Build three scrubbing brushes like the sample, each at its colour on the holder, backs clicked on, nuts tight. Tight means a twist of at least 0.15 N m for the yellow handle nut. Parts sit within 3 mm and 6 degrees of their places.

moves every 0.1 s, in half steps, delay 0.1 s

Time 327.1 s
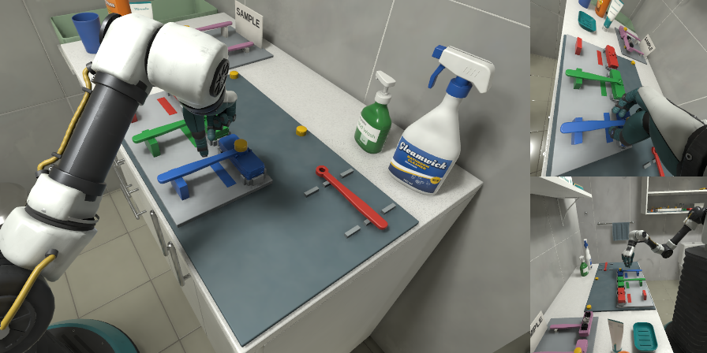C546 R479593361501600500493500600026t515526625i524567626m506568625r490540566l479539560e437581285

R483512489500440500500
R486520493499456502500
R489524495499474502500
R495514497502488501500
R496504498
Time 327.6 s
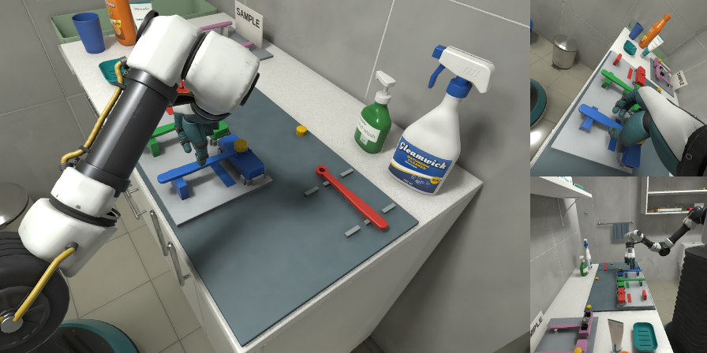C546 R476597359500600500449500586026t515526625i524567626m506568625r490540566l479539560e441578286

R498498499500500500500
hold
hold
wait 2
R496500500
R496506500498500499500
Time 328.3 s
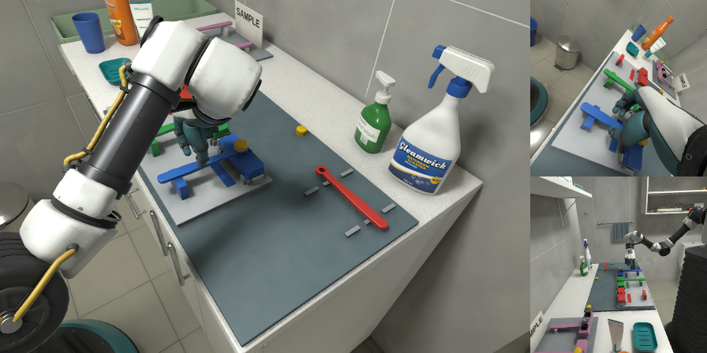C546 R476598359500600501448499585026t515526625i524567626m506568625r490540566l479539560e441578286

R498516499
R498522499
R498520499
R497512501
hold
